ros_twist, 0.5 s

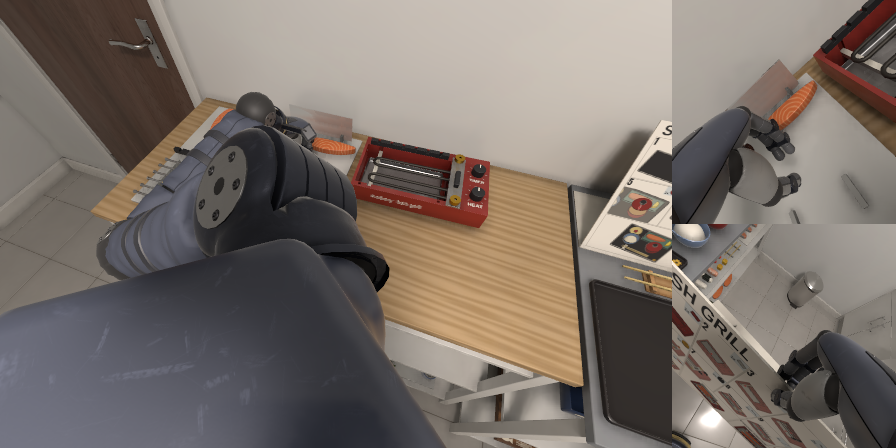R 417 -375 334, -16 14 -98, 73 -65 -21, 0, tips 15 39 124, 20 54 125, 4 50 126, -13 46 121, -27 50 109. L 160 647 100, 1 1 -100, -69 -73 -1, 22, tips 15 -28 125, 23 -65 125, 6 -65 126, -10 -40 66, -22 -39 60. Base. Head 73 56. Camera 72 67 646, 17 53 -83, 95 -30 0

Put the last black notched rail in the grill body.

right_twist: {linear: {x: 0.000, y: 0.000, z: 0.000}, angular: {x: 0.00, y: 0.00, z: 0.00}}
right_gripper: {position: 0.000}
right_thumb: {thumb_x: 0.000, thumb_y: 0.000, thumb_z: 0.000}
right_index: {index_x: 0.000, index_y: 0.000, index_z: 0.000}
right_middle: {middle_x: 0.000, middle_y: 0.000, middle_z: 0.000}
right_ring: {ring_x: 0.000, ring_y: 0.000, ring_z: 0.000}
right_little: {little_x: 0.000, little_y: 0.000, little_z: 0.000}
left_twist: {linear: {x: -0.209, y: 0.126, z: -0.014}, angular: {x: 0.00, y: -0.01, z: 0.08}}
left_gripper: {position: 0.022}
left_thumb: {thumb_x: 0.000, thumb_y: 0.000, thumb_z: 0.000}
left_index: {index_x: 0.000, index_y: 0.000, index_z: 0.000}
left_middle: {middle_x: 0.000, middle_y: 0.000, middle_z: 0.000}
left_ring: {ring_x: 0.000, ring_y: 0.000, ring_z: 0.000}
left_little: {little_x: 0.000, little_y: 0.000, little_z: 0.000}
cmd_vel: {linear: {x: 0.000, y: 0.000}, angular: {z: 0.000}}
head: {pan: 0.00, tilt: 0.00}
